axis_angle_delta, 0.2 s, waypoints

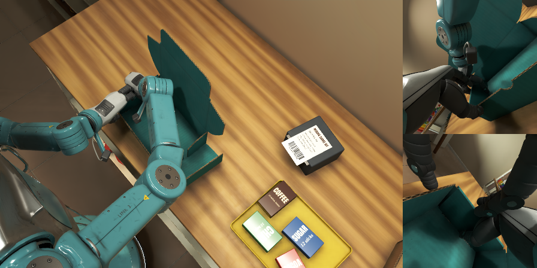R 525 127 803, 14 9 -99, 5 99 10, 3, tips 19 32 124, 21 50 125, 6 49 123. L 443 96 870, 38 28 -88, -91 -7 -41, 54, tips 15 -13 124, 21 -81 125, 4 -82 125. Base. Camera 217 -461 1858, 29 31 -90, 71 -71 -2

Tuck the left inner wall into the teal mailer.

right position: -0.1 -0.2 -0.6; rotation: -0.71 0.45 0.54 0.5; gripper: 0.0; thumb: -0.2 3.1 -1.3; index: -0.2 -1.8 -0.9; middle: -0.1 -1.0 -0.6
left position: -0.2 0.4 0.4; rotation: -0.60 0.21 -0.77 5.6; gripper: 5.5; thumb: 0.0 0.1 0.0; index: 0.0 -0.1 0.0; middle: 0.0 0.0 0.0
base: 0.0 0.0 0.0
